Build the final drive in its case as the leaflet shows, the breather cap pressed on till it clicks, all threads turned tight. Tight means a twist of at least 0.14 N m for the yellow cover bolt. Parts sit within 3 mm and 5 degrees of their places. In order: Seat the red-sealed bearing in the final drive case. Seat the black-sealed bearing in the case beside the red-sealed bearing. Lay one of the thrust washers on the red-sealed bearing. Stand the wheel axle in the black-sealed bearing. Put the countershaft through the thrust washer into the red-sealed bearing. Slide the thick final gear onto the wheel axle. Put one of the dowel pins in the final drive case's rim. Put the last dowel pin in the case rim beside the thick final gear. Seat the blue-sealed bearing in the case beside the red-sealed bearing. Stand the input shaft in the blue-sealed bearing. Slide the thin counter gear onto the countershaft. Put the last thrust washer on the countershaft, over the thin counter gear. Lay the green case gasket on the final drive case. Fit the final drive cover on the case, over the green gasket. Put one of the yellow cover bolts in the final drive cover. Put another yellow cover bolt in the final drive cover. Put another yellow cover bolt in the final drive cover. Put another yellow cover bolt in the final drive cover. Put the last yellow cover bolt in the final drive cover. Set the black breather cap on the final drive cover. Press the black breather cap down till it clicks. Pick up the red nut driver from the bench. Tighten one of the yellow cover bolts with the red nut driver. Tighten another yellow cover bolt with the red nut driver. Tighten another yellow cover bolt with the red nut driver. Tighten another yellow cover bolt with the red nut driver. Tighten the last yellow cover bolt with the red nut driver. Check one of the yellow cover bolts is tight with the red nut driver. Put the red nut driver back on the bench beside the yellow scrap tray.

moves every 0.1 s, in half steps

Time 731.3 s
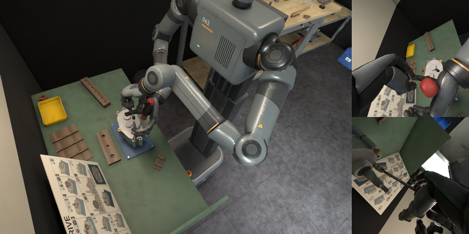C555 R477685364413500451549515414080t517498623i528595625m506595624r483595621e501669495 L479671375497598482591495458018t517470624i525436625m506436624r487459567e571640319

Lt500513500i501487500m500487500
hold
hold
hold
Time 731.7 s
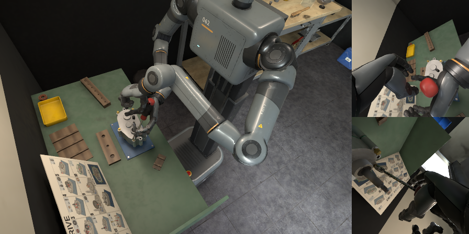C555 R477685364413500451549515414080t517498623i528595625m506595624r483595621e501669495 L479671375497598482591495458043t517483624i526423625m506423625r487459567e571640319

hold
hold
hold
L500500502t500502500i500499500m500499500
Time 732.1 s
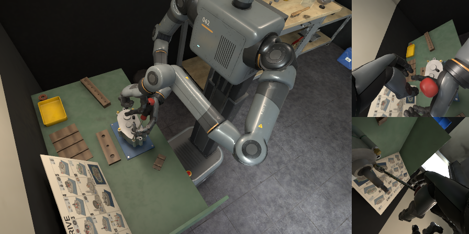C555 R477685364413501451549515414080t517498623i528595625m506595624r483595621e501669495 L479671375497598482591495458043t516483624i526423625m506423625r487459567e571640319

L502500506
L503502508t500501500m500499500
L503502508
L504502506
